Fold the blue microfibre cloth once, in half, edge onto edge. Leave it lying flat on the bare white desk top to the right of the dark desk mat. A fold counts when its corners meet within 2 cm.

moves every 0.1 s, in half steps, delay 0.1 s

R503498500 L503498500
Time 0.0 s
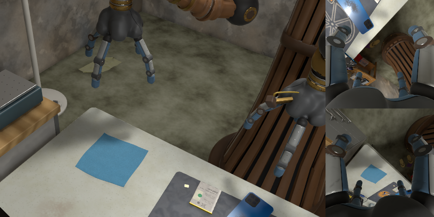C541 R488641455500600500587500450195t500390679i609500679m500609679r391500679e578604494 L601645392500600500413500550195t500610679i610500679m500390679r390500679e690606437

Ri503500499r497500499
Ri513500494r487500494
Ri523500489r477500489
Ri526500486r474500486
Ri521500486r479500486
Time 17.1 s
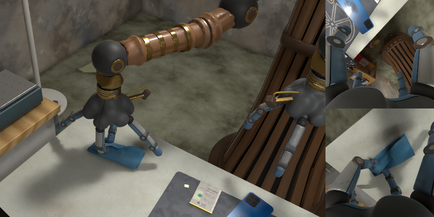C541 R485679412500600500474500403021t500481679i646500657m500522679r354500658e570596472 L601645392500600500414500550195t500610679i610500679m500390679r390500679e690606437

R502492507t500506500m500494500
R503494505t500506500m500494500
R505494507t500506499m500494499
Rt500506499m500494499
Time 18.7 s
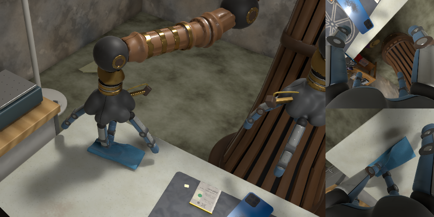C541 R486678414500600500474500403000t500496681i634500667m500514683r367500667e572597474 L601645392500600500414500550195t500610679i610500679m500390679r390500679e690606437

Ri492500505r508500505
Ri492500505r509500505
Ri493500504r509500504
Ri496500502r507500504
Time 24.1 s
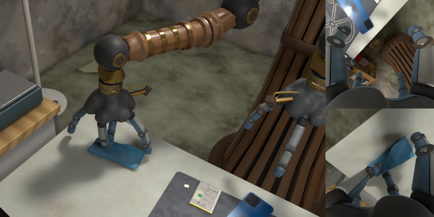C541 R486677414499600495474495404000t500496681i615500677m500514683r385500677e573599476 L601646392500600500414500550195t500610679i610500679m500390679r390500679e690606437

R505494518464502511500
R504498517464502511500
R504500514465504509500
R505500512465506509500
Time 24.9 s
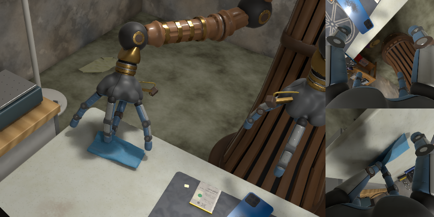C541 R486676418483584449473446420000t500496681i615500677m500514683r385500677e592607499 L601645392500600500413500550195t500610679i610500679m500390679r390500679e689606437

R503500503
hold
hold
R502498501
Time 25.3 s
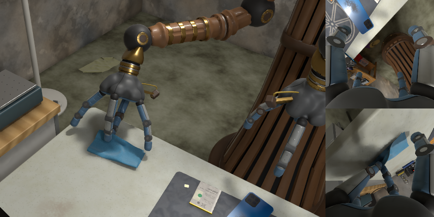C541 R486677418480579442473439426000t500496681i615500677m500514683r385500677e595608502 L601645392500600500414500550195t500610679i610500679m500390679r390500679e689606437

hold
hold
hold
hold
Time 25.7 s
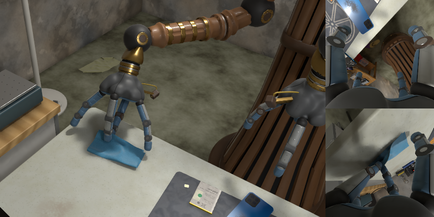C541 R486677419480579442473439426000t500496681i615500677m500514683r385500677e595608502 L601645392500600500414500550195t500610679i610500679m500390679r390500679e689606437

hold
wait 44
Ri501500500m500480488
Rt500504497i508500496m500487491r492500496
Rt500492499i520500489m500500495r483500491
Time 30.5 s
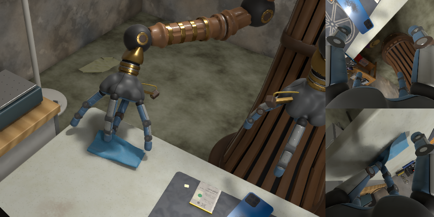C541 R486677419480579442474439426000t500497681i616500677m500514683r384500677e595608502 L601645392500600500414500550195t500610679i610500679m500390679r390500679e689606437

Rt500479500i522500487m500509496r473500483
Rt500479500i521500486m500512498r478500485
Rt500485499i513500490r486500489
Rt500496499i507500494
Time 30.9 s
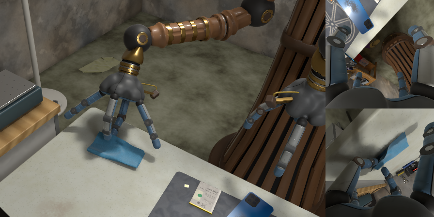C541 R486677419480579442474439426025t500477680i642500661m500522678r357500661e595608502 L601645392500600500414500550195t500610679i610500679m500390679r390500679e689606437

Rt500500499m500502501
R503498503i503500497
R506494511496498502500
R510488519492498503500
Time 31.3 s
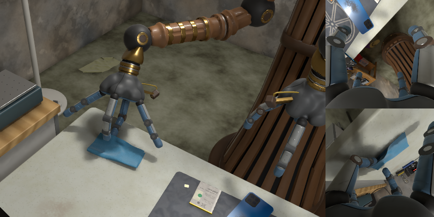C541 R487676419480578441474438426031t500475679i644500660m500525679r354500657e596608503 L601646392500600500414500550195t500610679i610500679m500390679r390500679e689606437

R512484526
R513480530
R515478534503500500500
R514472536507500498500
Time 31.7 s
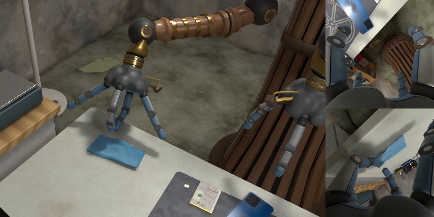C541 R489673425479577439475436427031t500475679i644500660m500525679r354500657e599609507 L601645392500600500414500550195t500610679i610500679m500390679r390500679e689606437

R514460533512500495500
R512448529519500493500
R510442522522498493500
R508440515521498492500
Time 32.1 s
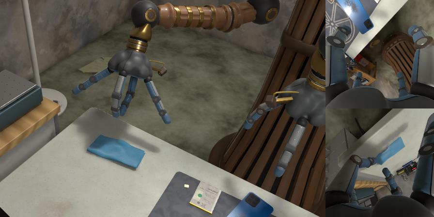C541 R492664433482584449473445421030t500475679i644500660m500525679r354500657e601609509 L601645392500600500413500550195t500610679i610500679m500390679r390500679e689606437

R505450507518500492500
R503464503515500495500
R502478501
R503490500504500498500
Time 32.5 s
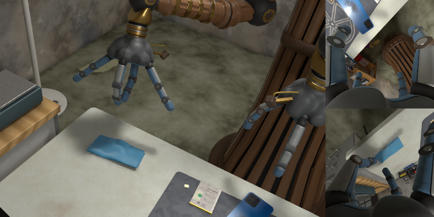C541 R492655435486590459471457415030t500475679i644500660m500525679r354500657e597608505 L601646392500600500414500550195t500610679i610500679m500390679r390500679e689606437

hold
R503498500
hold
hold
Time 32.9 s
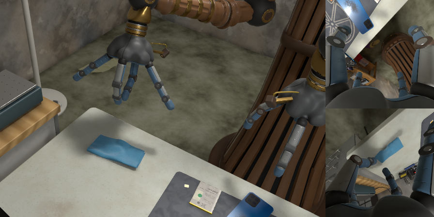C541 R492655435486591460470458414030t500475679i644500660m500525679r354500657e596608504 L601645392500600500414500550195t500610679i610500679m500390679r390500679e689606437

hold
hold
hold
hold
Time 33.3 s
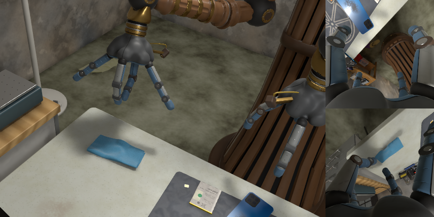C541 R492655435486591460470458414030t500475679i644500660m500525679r354500657e596608504 L601645392500600500413500550195t500610679i610500679m500390679r390500679e689606437

hold
hold
hold
hold
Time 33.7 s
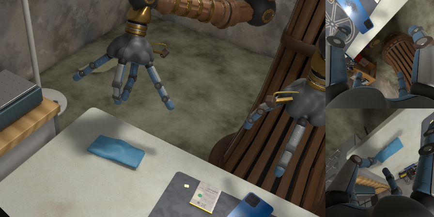C541 R492655435486591460470458414030t500475679i644500660m500525679r354500657e596608504 L601645392500600500413500550195t500610679i610500679m500390679r390500679e689606437

done
